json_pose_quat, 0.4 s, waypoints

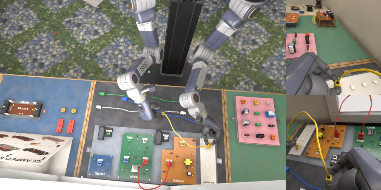R 480 -86 113, -19 67 -72, 97 0 -26, 3, tips 16 33 125, 17 58 126, 7 45 62, -10 43 56, -22 42 51. L 582 148 63, 68 4 -73, 4 -100 -2, 4, tips 15 -32 124, 16 -57 126, 7 -45 63, -10 -42 57, -22 -41 51. Base. Camera 798 -128 1092, -38 -5 -92, -9 100 -1
{"right": {"position": [0.480, -0.086, 0.113], "rotation": [0.338, -0.686, -0.623, -0.166], "gripper": 0.003, "thumb": [0.016, 0.033, 0.125], "index": [0.017, 0.058, 0.126], "middle": [0.007, 0.045, 0.062], "ring": [-0.010, 0.043, 0.056], "little": [-0.022, 0.042, 0.051]}, "left": {"position": [0.582, 0.148, 0.063], "rotation": [0.015, -0.931, -0.016, -0.364], "gripper": 0.004, "thumb": [0.015, -0.032, 0.124], "index": [0.016, -0.057, 0.126], "middle": [0.007, -0.045, 0.063], "ring": [-0.010, -0.042, 0.057], "little": [-0.022, -0.041, 0.051]}, "base": [0.000, 0.000, 0.000]}

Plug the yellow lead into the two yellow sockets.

{"right": {"position": [0.479, -0.086, 0.113], "rotation": [0.335, -0.687, -0.624, -0.164], "gripper": 0.000, "thumb": [0.018, 0.049, 0.119], "index": [0.019, 0.042, 0.120], "little": [-0.021, 0.042, 0.051]}, "left": {"position": [0.583, 0.148, 0.062], "rotation": [0.014, -0.930, -0.017, -0.366], "gripper": 0.000, "thumb": [0.017, -0.049, 0.119], "index": [0.019, -0.041, 0.119], "ring": [-0.011, -0.042, 0.056], "little": [-0.021, -0.041, 0.052]}, "base": [0.000, -0.001, 0.000]}
